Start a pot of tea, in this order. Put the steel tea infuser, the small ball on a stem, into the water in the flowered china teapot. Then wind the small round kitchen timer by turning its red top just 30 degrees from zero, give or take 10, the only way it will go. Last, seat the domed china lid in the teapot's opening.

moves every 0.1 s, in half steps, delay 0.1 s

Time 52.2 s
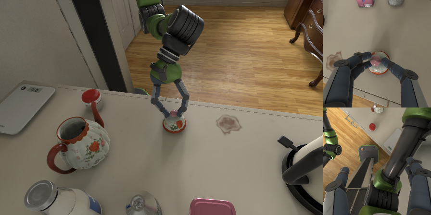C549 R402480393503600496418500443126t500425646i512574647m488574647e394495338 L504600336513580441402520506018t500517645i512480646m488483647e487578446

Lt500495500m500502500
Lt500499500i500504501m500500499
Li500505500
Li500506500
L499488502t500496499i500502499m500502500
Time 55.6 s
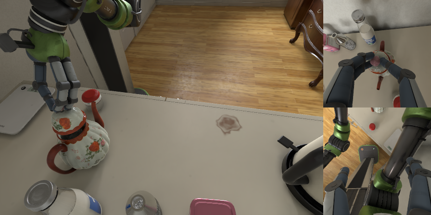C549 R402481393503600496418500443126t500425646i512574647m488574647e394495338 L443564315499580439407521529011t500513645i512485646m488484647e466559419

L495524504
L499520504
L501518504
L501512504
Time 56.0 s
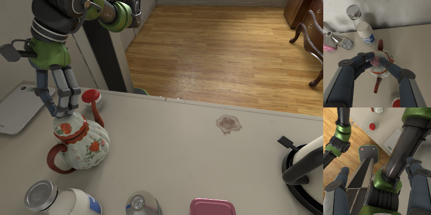C549 R402481393503600496418500443126t500425646i512574647m488574647e394495338 L442569315499580439407521529011t500513645i512485646m488484647e466560420

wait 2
Lt500489495i500508497m500510496
L501498502t500496499i500503499m500504499
Lt500501500i500499500m500499500
Lt500503500i500498500m500498500
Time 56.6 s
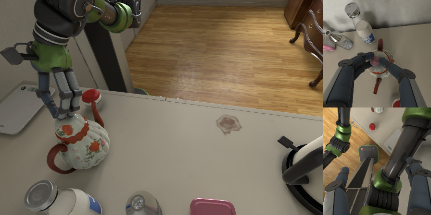C549 R402481393503600496418500443126t500425646i512574647m488574647e394495338 L442570315499579439407521529012t500513645i512485647m488483647e466561421

L501496504t500504500i500497500m500497500
L501492504t500504500i500496500m500496500
L501474510t500513500i500488500m500488500
L502454520t500520500i500481500m500481500
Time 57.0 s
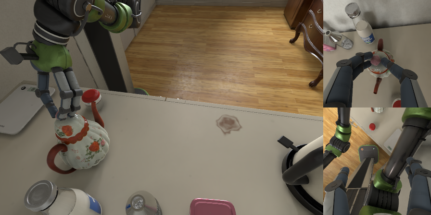C549 R402481393503600496418500443126t500425646i512574647m488574647e394495338 L442569315499580439407521529024t500519645i512480647m488478647e466560420

L507440548497496503500t500526500i500475500m500475500
L514440577493492506500t500523500i500478500m500479500
L520452605491490511500m500487500
L525466622489488512500m500495499
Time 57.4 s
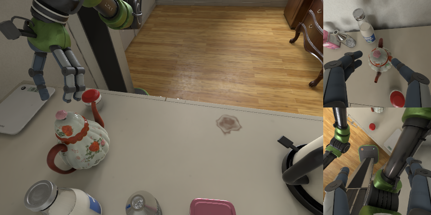C549 R402481393503600496418500443126t500425646i512574647m488574647e394495338 L443560323499578438406520526072t500545646i512456647m488455647e466562422

L527476630487486512500
L526480628487486512500
L523484610489488512500
L517488587492490509500
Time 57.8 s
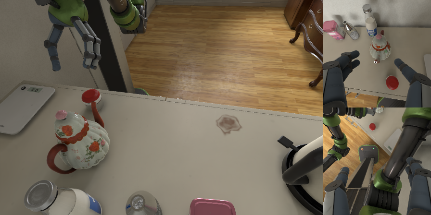C549 R402480393503600496418500443126t500425646i512574647m488574647e394495338 L447556343498573432403515518079t500549646i512452647m488452646e468574436

L512492555495494506500
hold
L503498512
hold
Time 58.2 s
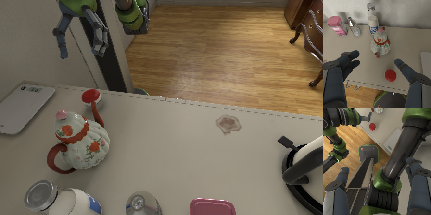C549 R402481393503600496418500443126t500425646i512574647m488574647e394495338 L449555351498571430402512514080t500549646i512452647m488452646e470579444

hold
hold
hold
hold
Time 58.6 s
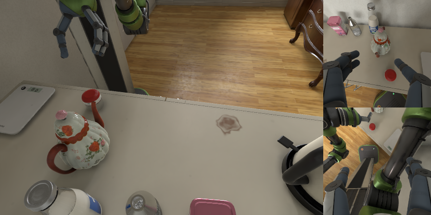C549 R402481393503600496418500443126t500425646i512574647m488574647e394495338 L449555351498571430402512514080t500549646i512452647m488452646e470579444

hold
hold
hold
hold
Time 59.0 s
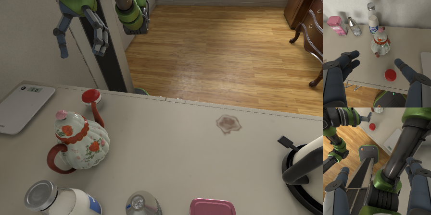C549 R402481393503600496418500443126t500425646i512574647m488574647e394495338 L449555351498571430402512514080t500549646i512452647m488452646e470579444

done
